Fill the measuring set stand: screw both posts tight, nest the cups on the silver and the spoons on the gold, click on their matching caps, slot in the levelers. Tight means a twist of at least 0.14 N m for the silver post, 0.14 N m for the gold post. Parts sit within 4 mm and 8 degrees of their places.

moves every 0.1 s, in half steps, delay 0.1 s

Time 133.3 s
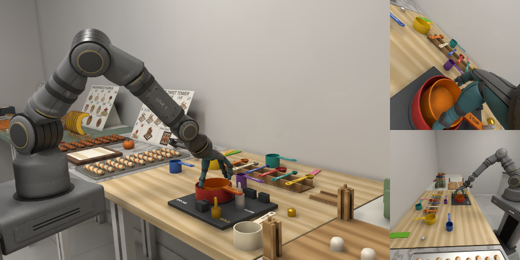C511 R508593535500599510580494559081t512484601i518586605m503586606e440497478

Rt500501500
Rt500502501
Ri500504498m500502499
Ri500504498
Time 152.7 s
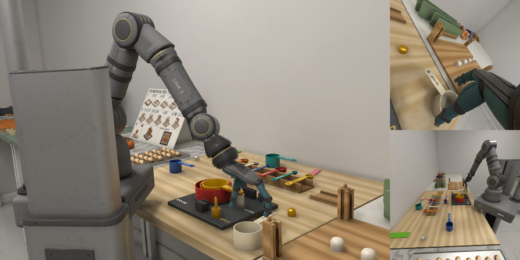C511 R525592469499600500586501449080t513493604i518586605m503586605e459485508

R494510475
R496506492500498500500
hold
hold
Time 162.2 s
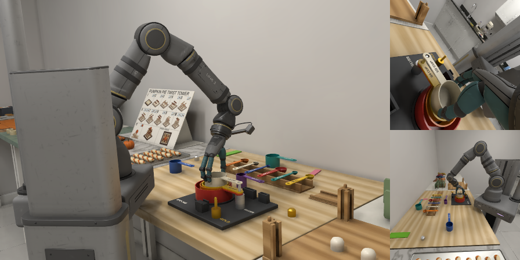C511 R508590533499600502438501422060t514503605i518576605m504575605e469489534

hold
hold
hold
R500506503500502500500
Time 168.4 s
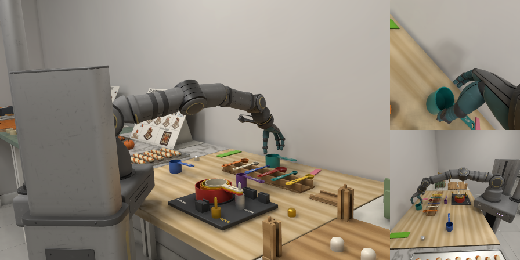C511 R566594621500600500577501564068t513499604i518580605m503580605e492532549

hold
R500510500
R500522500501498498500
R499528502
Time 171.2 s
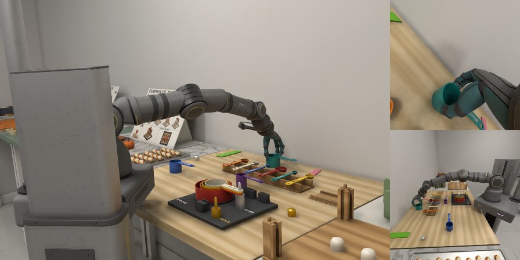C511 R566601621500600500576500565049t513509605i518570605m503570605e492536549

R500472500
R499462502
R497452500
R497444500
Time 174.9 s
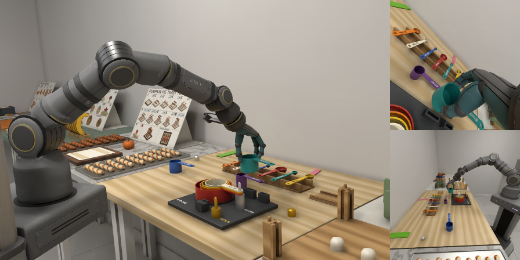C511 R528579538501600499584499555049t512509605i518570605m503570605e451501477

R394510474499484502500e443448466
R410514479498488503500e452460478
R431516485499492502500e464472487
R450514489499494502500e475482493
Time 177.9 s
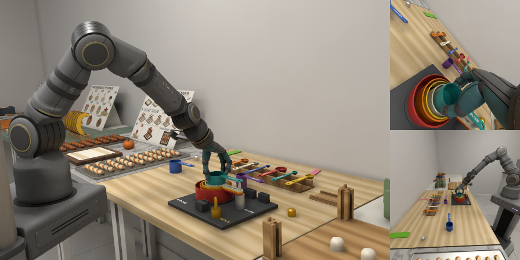C511 R508589533500600500578500563049t512509605i518570606m503570605e443494474

R499508502
hold
hold
hold
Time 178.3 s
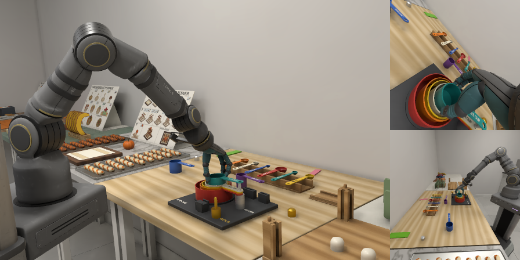C511 R508590533500600500578500563049t512508605i518570606m503570605e444494474

R500492500
R500484500
R500486500
hold
hold
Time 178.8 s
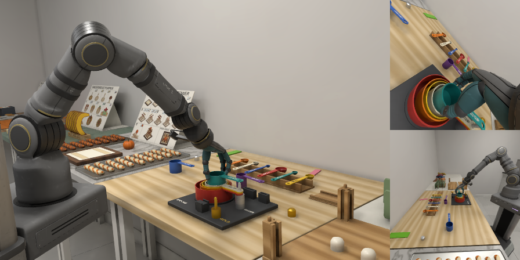C511 R508588532500600500578500563049t511508605i518570606m503570605e443493473

Rt502513499
hold
hold
hold
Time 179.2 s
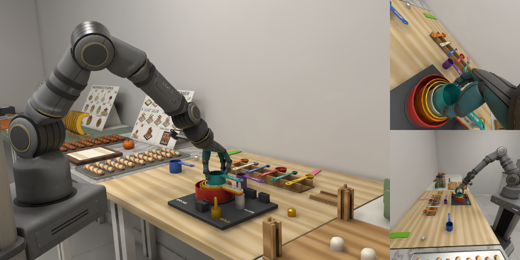C511 R508588532500600500578500563049t512508605i518570606m503570605e443493473

R502500501
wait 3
R499504502502502501500
R500506503
R500510503
R502510501
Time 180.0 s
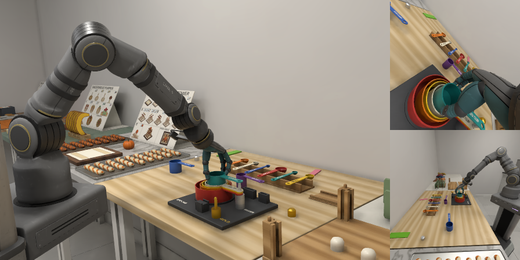C511 R508589533499600501578500562049t512508605i518570606m503570605e444494474

hold
R500502500
hold
hold
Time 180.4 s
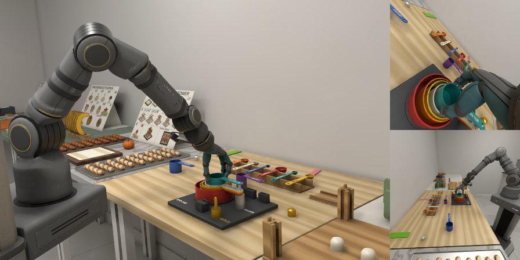C511 R508590533499600501578500562049t512508605i518570606m503570605e444494474

R500502500
R500504500500500503500
R500506500
R500506500t500510499i500494499m500497500
Rt500503500i500498500m500499500
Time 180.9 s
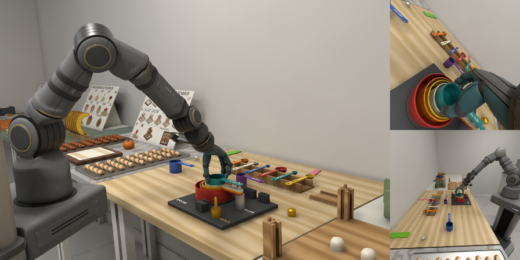C511 R508591532498600501578501562049t512508605i518570606m503570605e445495473

Rt500499500i500501500m500501500
Rt500499500i500501500m500501500
Rt500498500i500502500m500502500
Rt500498500i500502500m500503500
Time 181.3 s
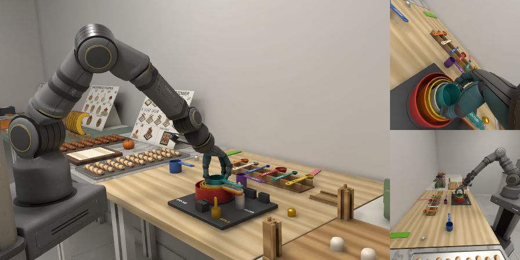C511 R508591532498600501578501562053t512506605i518572605m503571605e445495474

Rt500497500i500503500m500503500
Rm500503500
R499498502
R499492502
R500482500t500497500i500503500m500503500
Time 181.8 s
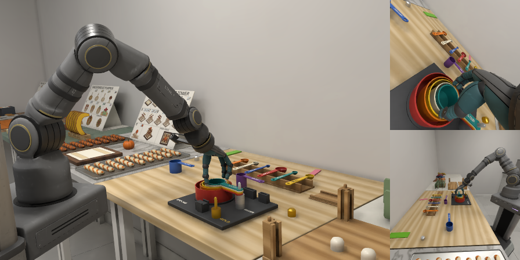C511 R508591533498600501578501562058t512504605i518574605m503575605e444494473

R500472500
R502464501
R500462503
R500462503
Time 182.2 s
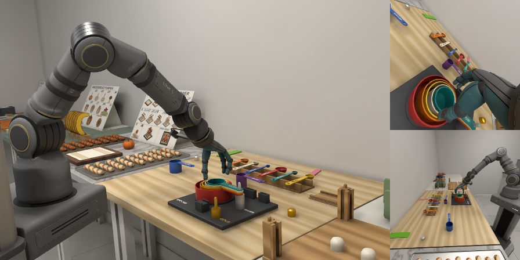C511 R508586532498600501578501562063t512501605i518577606m503577605e442493471

R500474500
R500488500
hold
hold
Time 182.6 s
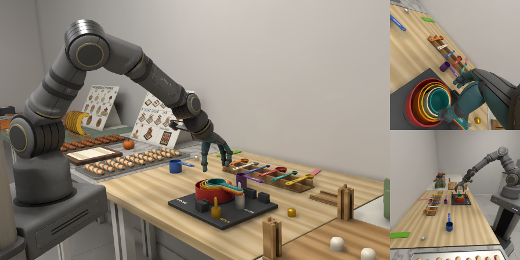C511 R508582532498600501578501562064t512501605i518577605m503577605e441493469

R490500525t500501500i500499500m500499500
R481500551t501504500i500498500
R468502584500498497500t500501500i500499500
R461504603t500503500i500498500m500498500e496484583
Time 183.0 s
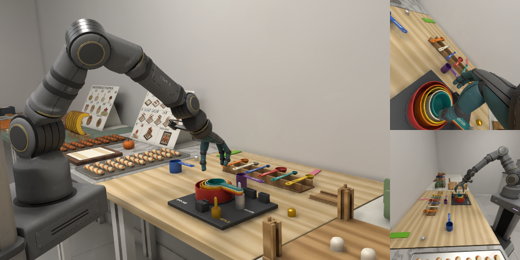C511 R506582538498600501578501562061t513503605i518576605m503577605e441491476

R453504620t500499500i500501500m500499500
R449506628500498500500i500501500
R449510632m500501500
R447514634498498499500
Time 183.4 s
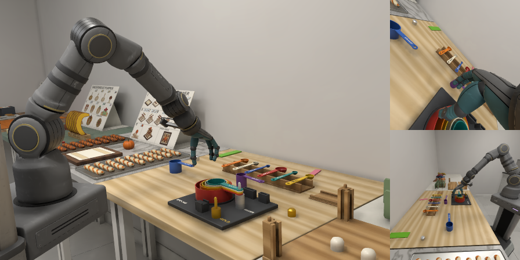C511 R497583560498600501577501563061t512503605i518576605m503576605e440490493

R447516634500496497500
R447516634500496497500
R446520632e509544580
R447522631501498498500
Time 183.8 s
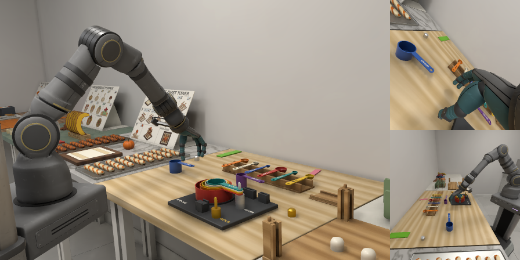C511 R487586584499600500576501565061t512503605i518576605m503577605e441496509

R448524629501498498500
R450526623
R456526610501498498500
R463522590
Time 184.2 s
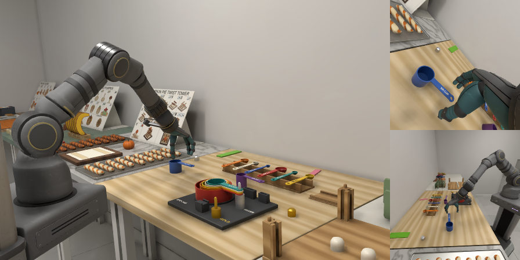C511 R478591607500600500576500565061t512503605i518576605m503577605e441507524

R473516568501498498500
R482512547
R490506525
R497502510
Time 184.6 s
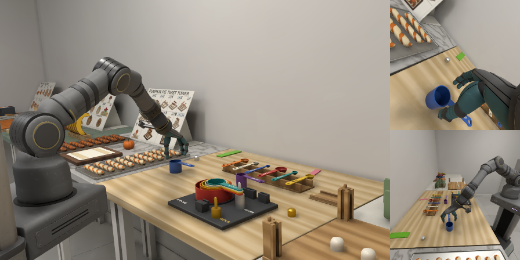C511 R473594619500600500575500566061t512503605i518576605m503577605e439514531

hold
R503498500500500500500
hold
hold
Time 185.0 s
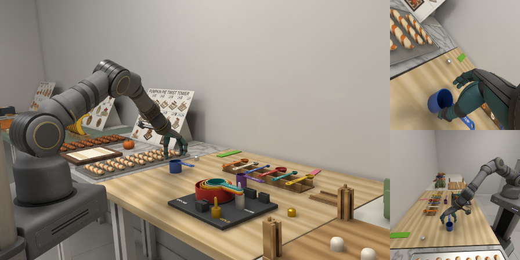C511 R472594620500600500575500566061t512503605i518576605m503577605e439515531

R501510498
R501522498
R500530500
R500528500
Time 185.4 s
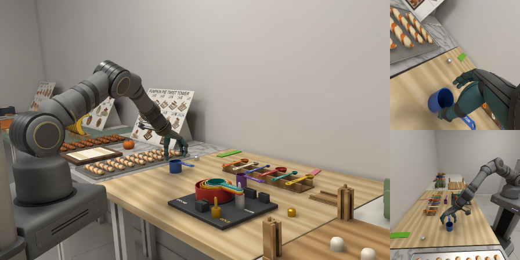C511 R473597620500600500575500566061t512503605i518576605m503577605e439516532

R501522498
R501516498
hold
R500502500
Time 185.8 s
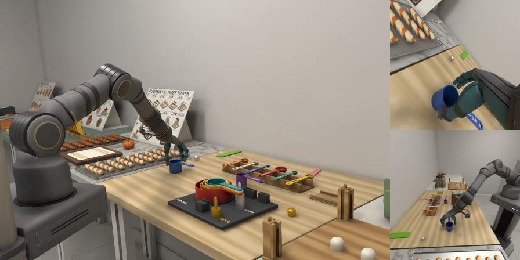C511 R473601620500600500575500566061t512503605i518576605m503577605e439518533

hold
Rt500502500i500498500m500497500
Rt500504500i500496500m500495500
Rt500504500i500496500m500495500
Rt500504500i500496500m500495500
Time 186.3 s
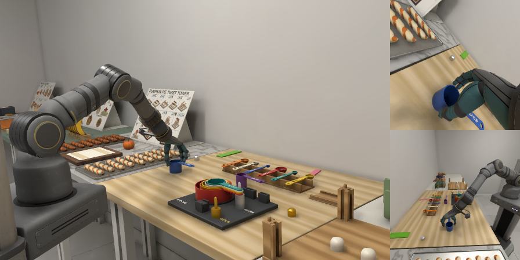C511 R473601620500600500575500566055t513505605i518573605m503572605e439518533

Rt500504500i500496500m500495500
Rt500504500i500495500m500495500
Rt500504500i500495500m500495500
Rt500504500i500495500m500495500
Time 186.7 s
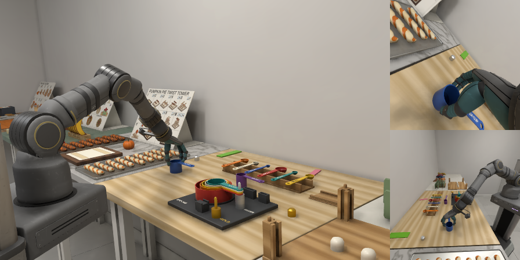C511 R473601620500600500575500566045t513509605i518568605m503567605e439518533

Rt500499500i500495500m500498500
Rt500501500i500499500
Rt500507499i500497499m500499499
Rt501513499i500495499m500497499
Rt501514498i499493499m500496499
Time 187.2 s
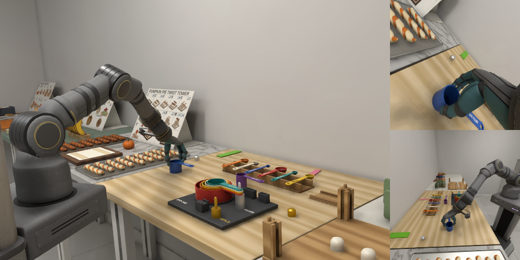C511 R473601620500600500575500566043t513510604i518566605m503566605e439518533

Ri499492499m500494499
Ri499491499
Ri500491499
Rt500513499
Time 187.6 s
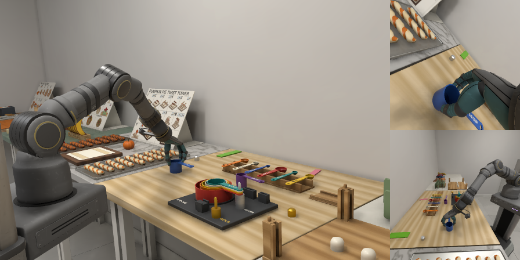C511 R473601620500600500575500566042t513511604i517565605m503565605e439518533

hold
hold
hold
hold
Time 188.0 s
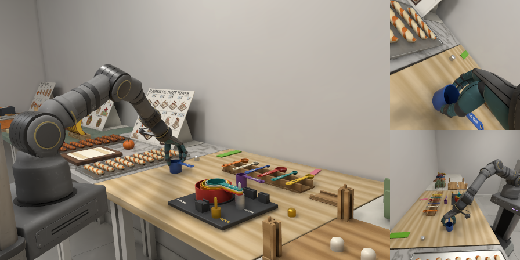C511 R473601620500600500575500566042t513511605i518565605m503565605e439518533

R500498497
hold
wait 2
R502490501
R500480500
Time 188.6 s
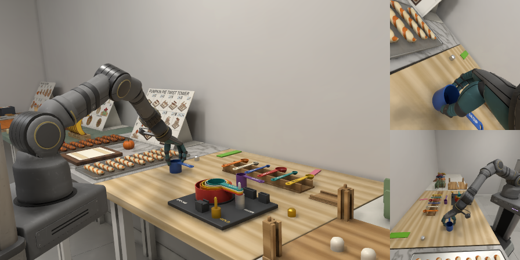C511 R472601620500600500575500566042t513511605i518565605m503565605e439517533

R501466498
R501458498e507484485
R500452500
R501454498499500502500
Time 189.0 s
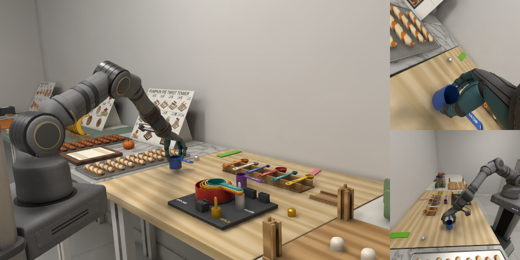C511 R473595620500600500575500566042t513511605i518565605m503565605e439514530

R500468500
hold
hold
R500498500
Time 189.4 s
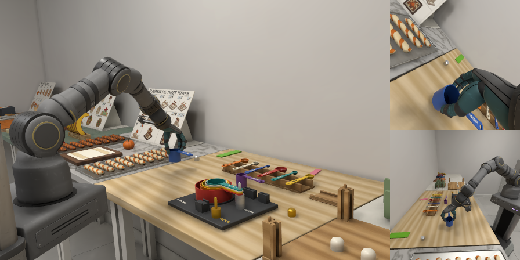C511 R473589620500600500575500566042t513511605i518565605m503565605e439513529

hold
R501496496
R510488477
R520478455
R530466425
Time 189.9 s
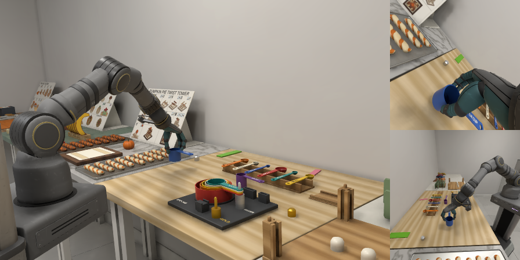C511 R474588618500600500575500566042t513511605i518565605m503565605e440510527

R539460404
R545458386
R550460377498502499500
R553464369
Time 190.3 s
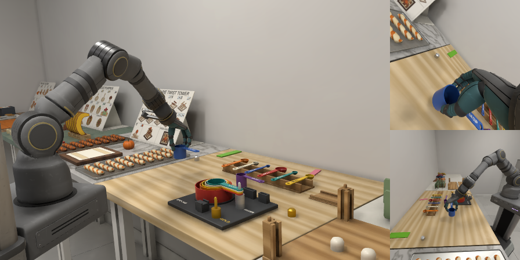C511 R481581600500600500575500566042t513511605i518565605m503565605e440497512

R554470368497502500500e493454408
R556480366
R556488366497502500500
R557496364
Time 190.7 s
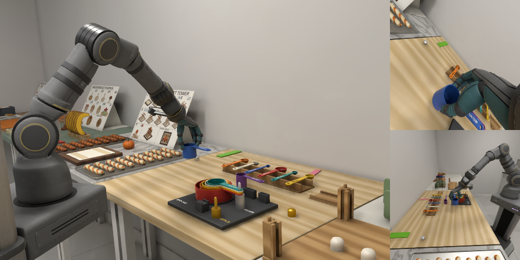C511 R491576576501600500576500565042t513511605i518565605m503565605e438489496

R554502365
R554510368
R552516374
R546522389497502500500
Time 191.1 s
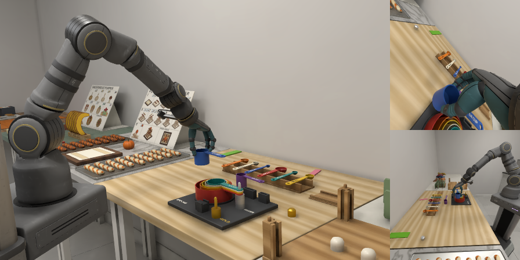C511 R501577551501600499576500565042t513511605i518565605m503565605e438488482

R538522408e513516437
R527518432
R519514452
R511508476
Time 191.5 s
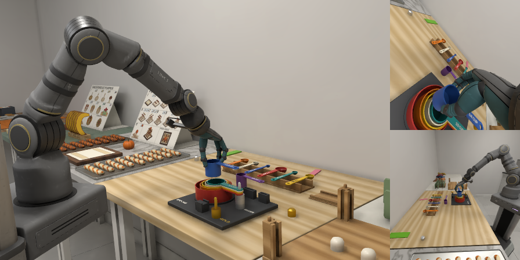C511 R508581535501600498577500564042t513511605i518565605m503565605e440491473

R505502491
hold
hold
hold
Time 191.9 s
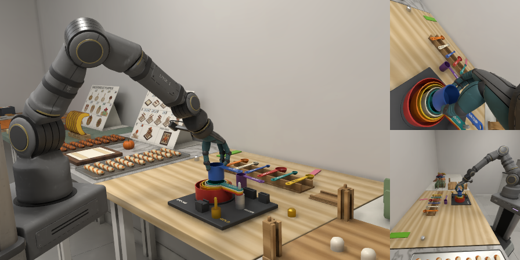C511 R509581533501600498577501564042t513511605i518565605m503565605e440491472

hold
hold
R500500503
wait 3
R499502502
R499504502502500501500
R499508502
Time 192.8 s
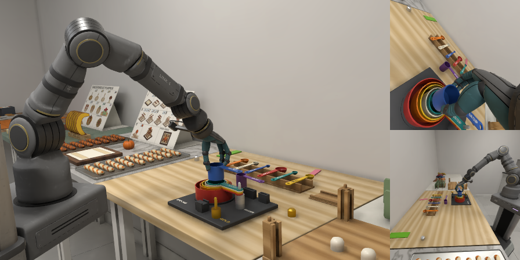C511 R508582533501600498577501564042t513511605i518565605m503565605e441491472

R500508500
R500510500
R500512500
R500514500
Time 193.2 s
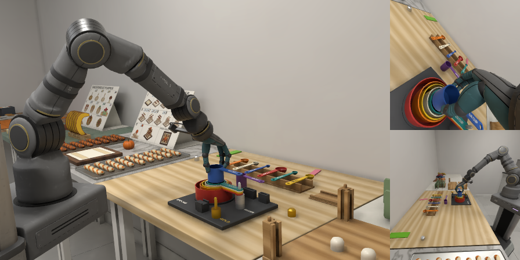C511 R508584533500600499577500564042t513511605i518565605m503565605e441492472

R502518501
R502518501
R502518501
R500512500
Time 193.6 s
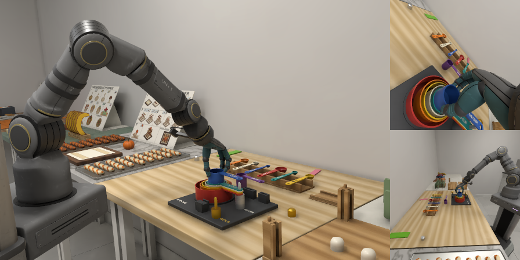C511 R508587533500600499577501564042t513511605i518565605m503565605e443493474

R500508500
hold
hold
hold
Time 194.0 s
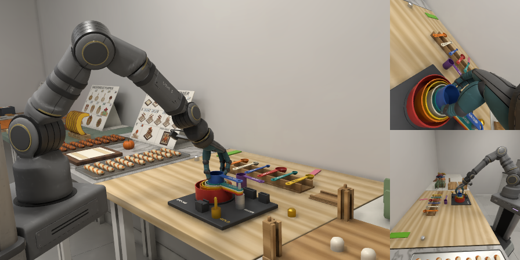C511 R508588533500600499577500564042t513511605i518565605m503565605e443493474

R500502500498500499500
R501504498
R500508500
R500510500
hold
